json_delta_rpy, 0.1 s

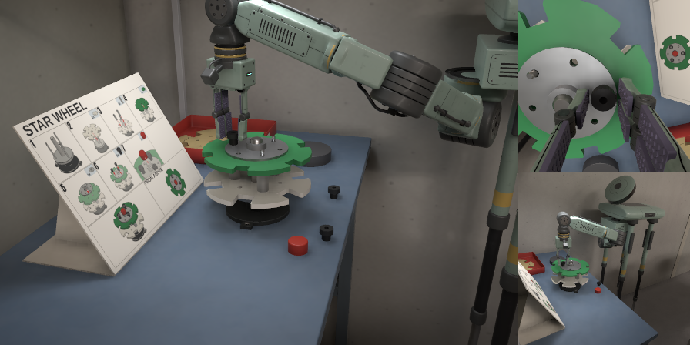R 705 239 1042, 0 0 -100, 97 -26 0, 33. Base. Camera 356 1204 1380, 27 -88 -39, -96 -29 -1

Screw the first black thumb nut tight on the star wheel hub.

{"arm": {"rotation": {"roll": 0.0, "pitch": 0.0, "yaw": 12.9}}}
